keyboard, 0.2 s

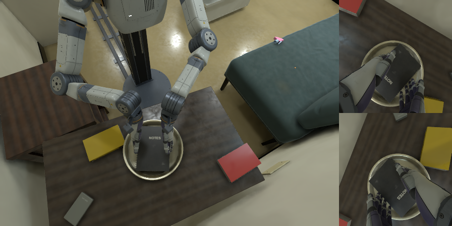R -52 694 163, 75 61 -25, -66 66 -35, 28, tips 56 104 74, 26 141 101, 5 153 102, -17 145 98, -39 121 88. L -52 693 165, -76 61 -21, -64 -66 40, 29, tips 56 -104 74, 26 -141 100, 4 -154 102, -17 -145 97, -40 -122 85. Camera 790, 3 92 40, 100 -3 0

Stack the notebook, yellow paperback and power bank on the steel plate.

R> f2 x15 middle 0 -1 2 L> f2 s1 x15
